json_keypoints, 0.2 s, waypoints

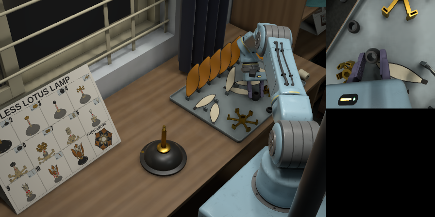R 426 -415 27, -47 40 -79, 64 77 0, 34. Base. Camera -205 781 1139, 50 -54 -67, -73 -69 2
{"arm": {"points": [482.6, -462.3, 121.5, 408.5, -435.2, 27.2, 443.0, -393.9, 27.3]}, "base": [0.0, 0.0, 0.000]}

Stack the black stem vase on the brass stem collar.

{"arm": {"points": [481.2, -460.7, 138.6, 417.9, -420.9, 44.2, 430.9, -405.3, 44.2]}}
